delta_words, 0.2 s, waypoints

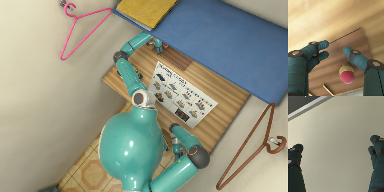R 88 964 -158, 6 1 -100, 36 93 3, 126, tips 0 -75 146, 12 74 147, -12 74 147. L -19 1012 693, 1 100 0, -32 1 95, 28, tips 0 23 146, 12 -22 147, -12 -22 146. Base. Camera 1073, -12 95 29, 99 13 0

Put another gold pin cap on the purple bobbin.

R right 0 L right 0 tipaway 0 open 1t500500500i500500500m500500500 B499501500
